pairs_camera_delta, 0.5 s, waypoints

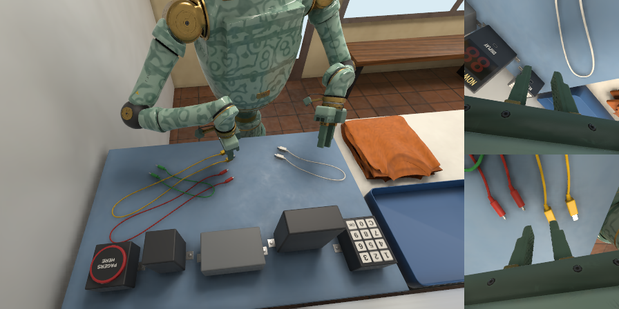R -12 -5 799, 7 57 82, -36 -75 56, 25. L 310 -36 732, -10 96 25, 79 -8 61, 30. Base. Camera 709, -2 -59 -80

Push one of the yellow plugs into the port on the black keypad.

R: position x=-5 y=-7 z=+24 rotation rx=-1.5 ry=-6.3 rz=-4.2 | L: position x=-1 y=+0 z=+0 | base forward=+0 left=+1 turn_left=+0.0
